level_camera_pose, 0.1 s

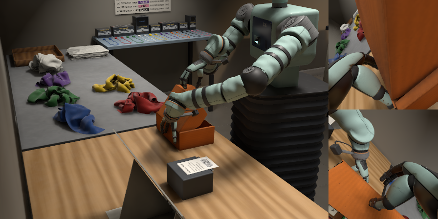R 102 464 1427, -16 98 -7, -91 -17 -38, 42, tips 12 12 105, 17 67 105, 4 66 105. L 11 646 1342, 0 100 0, 41 0 -91, 81, tips 12 11 103, 18 -89 104, 3 -90 105. Base. Camera 686, -1 37 93, 100 2 0
R526616607484598493409483462042t500500500i500500500m500500500 L503661585500600500541500409081t500500500i500500500m500500500 B500500500

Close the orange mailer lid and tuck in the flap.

R527620607487599494409485461042m500500501 L503661585500600500541500409080
